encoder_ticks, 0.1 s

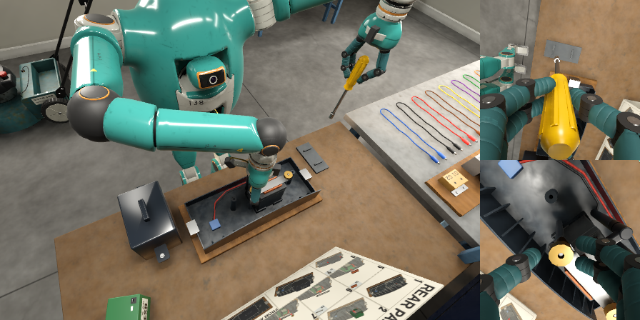R joints 103 35 -85 82 102 -81 -78, 480 -16 156, -2 1 -100, -82 57 2, 34, tips 0 -28 146, 12 23 147, -12 23 147. L joints 109 87 -72 103 -64 106 54, 391 317 364, 0 0 -100, 99 16 0, 13, tips 0 16 145, 12 -12 145, -12 -16 146. Torso joints 485. Base. Camera 706 -221 742, -47 30 -83, 47 88 6
3219,2443,1077,2983,3211,1125,1163,34,0,-28,146,12,23,147,-12,23,147,3293,3034,1230,3222,1318,3255,2665,13,0,16,145,12,-12,145,-12,-16,146,485,0,0,2048

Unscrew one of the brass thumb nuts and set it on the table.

3223,2451,1067,2996,3216,1139,1502,30,0,-25,146,12,23,147,-12,23,147,3293,3033,1229,3221,1318,3255,2664,0,0,-2,137,12,-1,140,-12,2,138,485,0,0,2048
